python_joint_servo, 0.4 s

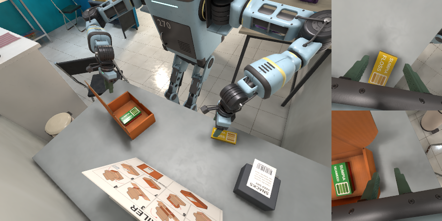R joints 96 30 -94 101 58 -78 78, 530 -118 120, 34 -2 -94, -4 -100 1, 34. L joints 92 92 -101 116 81 -59 -33, 333 466 80, 8 -10 -99, -85 -52 -2, 78. Torso joints 470. Base. Camera 699 587 700, -37 -47 -80, -69 72 -11
right.servo_j([1.674, 0.524, -1.638, 1.754, 1.007, -1.359, 1.355])
right.gripper.move(0.034)
left.servo_j([1.600, 1.605, -1.756, 2.029, 1.417, -1.031, -0.583])
left.gripper.move(0.078)
torso.move(0.470)
base.move(0.000, 0.000, 0.000)

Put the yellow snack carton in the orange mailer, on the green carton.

right.servo_j([1.674, 0.523, -1.638, 1.753, 1.007, -1.359, 1.354])
left.servo_j([1.579, 1.662, -1.739, 1.958, 1.489, -1.069, -0.890])
